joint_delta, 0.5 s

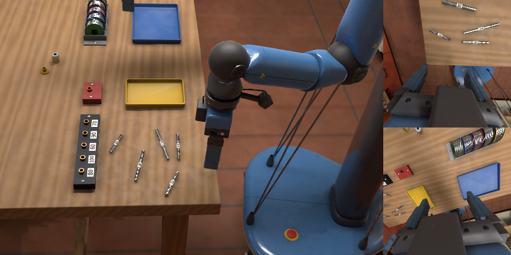R joints -22 44 64 0 -108 22, 631 5 191, 0 0 -100, 0 -100 0, 94. L joints 32 2 112 -1 -111 -33, 392 410 95, 4 4 -100, -2 -100 -4, 91. Torso joints 771. Camera 420 1193 925, 2 -71 -71, -99 -8 6

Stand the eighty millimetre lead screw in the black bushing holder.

L296515424250526330440
